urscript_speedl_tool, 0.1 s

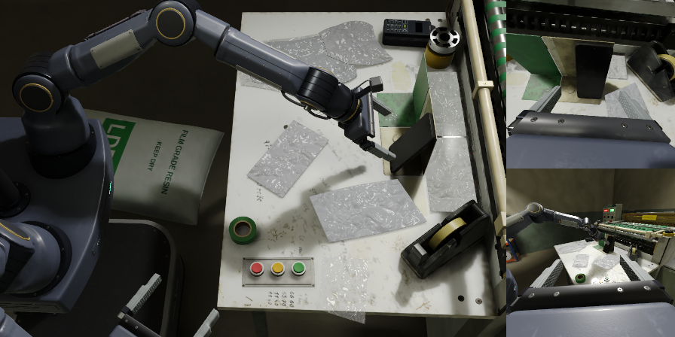R -169 957 326, 54 7 84, 84 -5 -54, 110. L 235 1112 751, 71 70 -3, -4 0 -100, 110. Camera 1232, -5 86 52, 100 5 0

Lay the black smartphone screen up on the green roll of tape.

speedl(in_tool([0.000, 0.000, 0.000, 0.00, 0.00, 0.00]), a=5) # right
rq_move(0) # right
speedl(in_tool([0.005, 0.004, 0.005, 0.00, 0.00, 0.00]), a=5) # left
rq_move(0) # left
